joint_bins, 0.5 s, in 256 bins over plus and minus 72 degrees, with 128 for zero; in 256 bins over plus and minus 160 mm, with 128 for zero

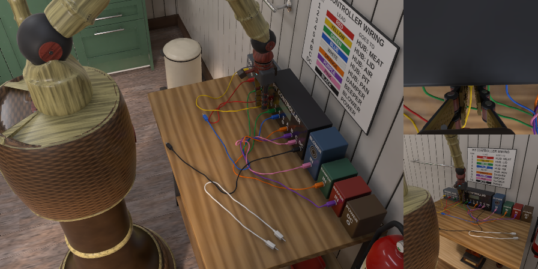R joints -10 56 21 73 -2 25 10, 701 117 56, 8 0 -100, 2 -100 0, 12. Torso joints 409. Base. Camera 160 -952 1088, 19 68 -71, 96 -29 -3

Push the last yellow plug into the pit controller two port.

128 131 126 124 128 131 128 0 128 128 128 128
